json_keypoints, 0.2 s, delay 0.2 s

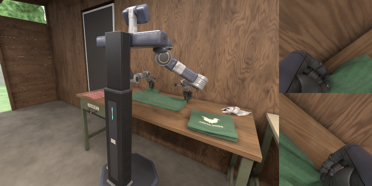R 601 -246 836, 8 0 -100, 100 -1 8, 0, tips 16 50 120, 22 60 126, 3 56 126, -12 51 121, -28 53 109. L 710 227 852, 5 0 -100, -100 0 -5, 0, tips 17 -48 121, 23 -60 126, 3 -52 124, -12 -50 122, -27 -52 109. Base. Camera -723 -620 1243, 78 57 -26, 59 -80 2
{"right": {"points": [591.4, -245.4, 955.1, 591.2, -245.5, 834.7, 611.1, -245.7, 836.3], "thumb": [15.7, 50.0, 120.3], "index": [22.2, 59.7, 126.1], "middle": [3.2, 56.4, 125.5], "ring": [-12.3, 50.5, 121.2], "little": [-28.0, 52.7, 109.2]}, "left": {"points": [704.7, 226.1, 972.1, 700.5, 226.6, 851.8, 720.5, 226.5, 852.7], "thumb": [17.0, -48.1, 120.8], "index": [22.7, -60.1, 126.1], "middle": [3.3, -52.2, 123.6], "ring": [-12.2, -50.1, 121.8], "little": [-27.4, -52.4, 109.2]}, "base": [0.0, 0.0, 0.000]}

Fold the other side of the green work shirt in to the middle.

{"right": {"points": [580.0, -245.6, 957.4, 586.5, -245.8, 837.2, 606.3, -245.9, 839.9], "thumb": [20.9, 80.0, 100.2], "index": [19.2, 32.4, 113.1], "middle": [4.5, 44.1, 118.7], "ring": [-12.3, 50.4, 121.1], "little": [-27.9, 52.7, 109.2]}, "left": {"points": [683.8, 227.2, 989.5, 683.8, 227.0, 869.1, 703.8, 227.0, 870.7], "thumb": [21.7, -79.9, 99.6], "index": [19.1, -32.0, 113.0], "middle": [4.5, -43.7, 119.2], "ring": [-12.2, -50.0, 121.8], "little": [-27.0, -53.1, 109.2]}, "base": [0.2, 0.0, 0.000]}
